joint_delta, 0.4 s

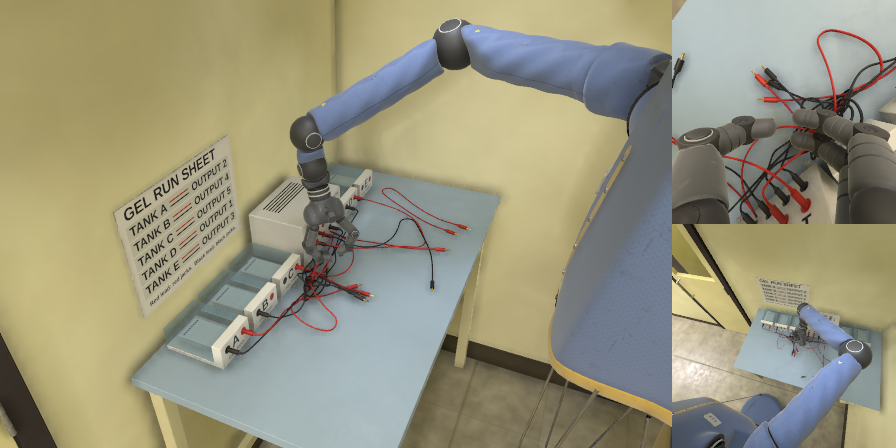R joints 89 30 -114 83 -71 17 96, 767 -189 102, -27 7 -96, 66 74 -13, 17, tips 0 -21 159, 15 19 160, -15 19 160. Torso joints 901. Base. Camera 136 843 1016, 43 -71 -55, -86 -51 -2

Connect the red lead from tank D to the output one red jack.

R408607615578585495806501t500500499i500500500m500500500 B500500500
